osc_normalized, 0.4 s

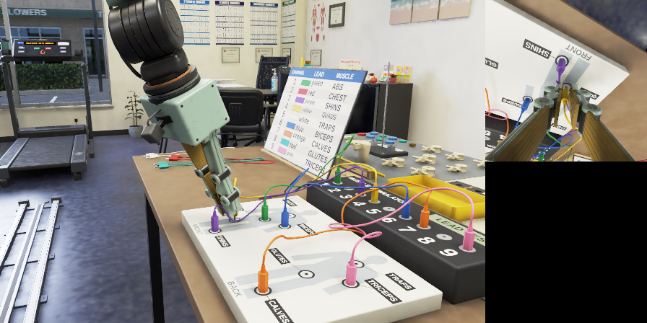R 671 -433 850, 40 15 -90, -35 94 0, 12. Base. Camera 454 -1122 1117, 33 91 -25, 94 -34 0

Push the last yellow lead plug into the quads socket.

[-0.006, 0.000, -0.057, 0.000, 0.000, 0.000, 0.99, 0.000, 0.000, 0.000]
